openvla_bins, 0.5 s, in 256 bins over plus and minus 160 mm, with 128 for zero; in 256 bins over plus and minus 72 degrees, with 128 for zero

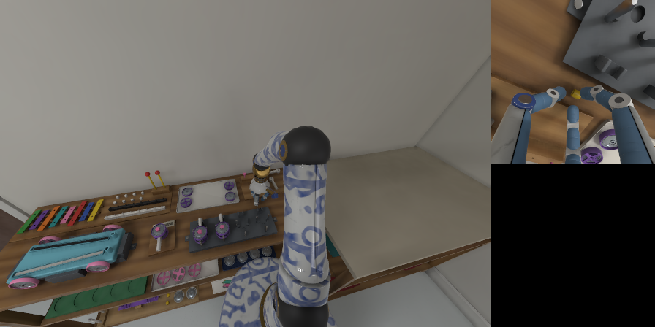R 64 179 815, -1 75 66, -98 12 -15, 25, tips 0 -21 147, 17 10 146, -18 10 147. Base. Camera 1486, 0 -75 -66

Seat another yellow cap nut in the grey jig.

129 137 135 128 126 126 45 128 128 128 128 128 128 128 128 128 128 128 128
